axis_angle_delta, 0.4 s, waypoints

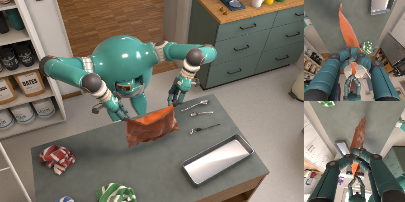R 563 -117 1196, 14 43 -89, -99 0 -16, 0, tips 0 -1 145, 12 0 145, -12 0 146. L 562 100 1197, 15 -42 -90, 99 0 17, 0, tips 0 1 144, 12 2 146, -12 -1 146. Base. Camera 1258 -235 2101, -62 21 -76, 33 94 -1

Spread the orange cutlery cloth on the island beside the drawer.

right position: -0.5 0.2 0.3; rotation: -0.39 -0.90 0.21 0.3; thumb: 0.0 2.5 -1.6; index: 0.0 -1.8 -1.0; middle: 0.0 -1.8 -1.1
left position: -0.6 0.1 0.3; rotation: -0.48 -0.87 -0.15 0.5; thumb: 0.0 -2.2 -1.5; index: 0.0 1.8 -1.0; middle: 0.0 2.0 -1.1
base: 0.5 -0.2 0.0
